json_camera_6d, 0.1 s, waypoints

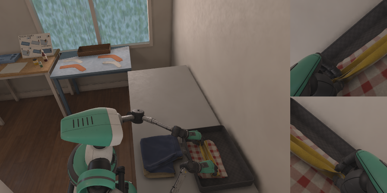R 404 459 1210, 43 64 63, 88 -46 -13, 0, tips 18 46 121, 23 60 126, 3 60 125, -12 53 121, -27 55 109. L 385 338 1369, 44 69 58, -90 36 25, 0, tips 15 -43 122, 20 -57 125, 4 -56 125, -13 -51 122, -28 -53 109. Base. Camera 1173, -6 -78 -62
{"right": {"position": [0.404, 0.459, 1.210], "rotation": [-0.207, -0.612, 0.763, 0.879, -0.459, -0.129], "gripper": 0.000, "thumb": [0.018, 0.046, 0.121], "index": [0.023, 0.060, 0.126], "middle": [0.003, 0.060, 0.125], "ring": [-0.012, 0.053, 0.121], "little": [-0.027, 0.055, 0.109]}, "left": {"position": [0.385, 0.338, 1.369], "rotation": [0.037, 0.629, -0.777, -0.900, 0.360, 0.248], "gripper": 0.000, "thumb": [0.015, -0.043, 0.122], "index": [0.020, -0.057, 0.125], "middle": [0.004, -0.056, 0.125], "ring": [-0.013, -0.051, 0.122], "little": [-0.028, -0.053, 0.109]}, "base": [0.000, 0.000, 0.000]}

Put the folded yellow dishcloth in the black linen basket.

{"right": {"position": [0.401, 0.461, 1.212], "rotation": [-0.207, -0.613, 0.763, 0.880, -0.457, -0.128], "gripper": 0.000, "thumb": [0.019, 0.065, 0.112], "index": [0.020, 0.042, 0.119], "middle": [0.004, 0.051, 0.121], "ring": [-0.012, 0.053, 0.122], "little": [-0.028, 0.057, 0.109]}, "left": {"position": [0.382, 0.339, 1.371], "rotation": [0.046, 0.630, -0.775, -0.910, 0.346, 0.228], "gripper": 0.000, "thumb": [0.018, -0.065, 0.112], "index": [0.020, -0.040, 0.118], "middle": [0.005, -0.048, 0.121], "ring": [-0.013, -0.051, 0.122], "little": [-0.028, -0.053, 0.109]}, "base": [0.000, 0.000, 0.000]}
